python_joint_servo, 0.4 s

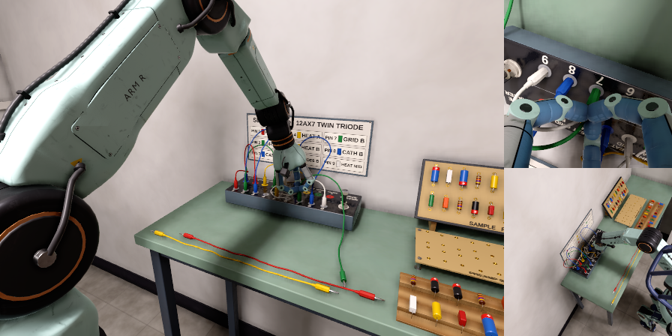R joints -9 33 89 -25 36 -59, 594 43 83, 28 -18 -94, 8 98 -17, 0, tips 0 -7 132, 7 3 130, -4 8 134. Torso joints 231. Base. Camera -66 -344 428, 71 61 -34, 64 -76 -3
arm.servo_j([-0.162, 0.581, 1.555, -0.442, 0.627, -1.026])
arm.gripper.move(0.000)
arm.move_thumb(0.000, -0.007, 0.132)
arm.move_index(0.007, 0.003, 0.130)
arm.move_middle(-0.004, 0.008, 0.134)
torso.move(0.231)
base.move(0.000, 0.000, 0.000)

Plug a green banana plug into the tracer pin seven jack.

arm.servo_j([-0.175, 0.527, 1.563, -0.427, 0.676, -1.040])
arm.gripper.move(0.019)
arm.move_thumb(0.000, -0.019, 0.133)
arm.move_index(0.014, 0.008, 0.133)
arm.move_middle(-0.016, 0.008, 0.132)
